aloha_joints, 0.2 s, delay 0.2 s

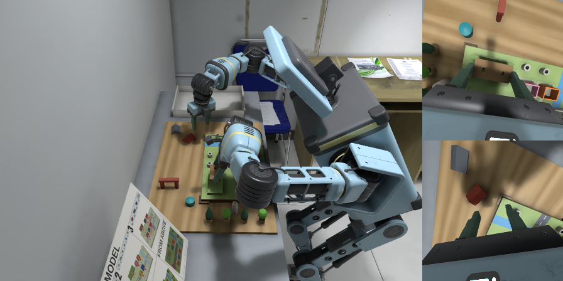R joints 139 39 -102 93 -84 90 -72, 568 -236 105, 7 -11 -99, -82 -57 0, 56. L joints 137 23 -98 115 79 -84 93, 494 52 95, 38 1 -93, 1 -100 0, 79. Torso joints 332. Base. Camera 473 1008 952, 3 -80 -60, -100 -3 -1
[2.388, 0.405, -1.706, 2.001, 1.382, -1.460, 1.619, 0.72, 2.423, 0.687, -1.786, 1.631, -1.472, 1.569, -1.256, 0.51, 0.332, 0.000, 0.000, 0.000]

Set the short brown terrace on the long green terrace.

[2.387, 0.405, -1.705, 2.000, 1.383, -1.460, 1.618, 0.67, 2.359, 0.521, -1.813, 1.127, -1.516, 1.604, -1.219, 0.51, 0.332, 0.000, 0.000, 0.000]
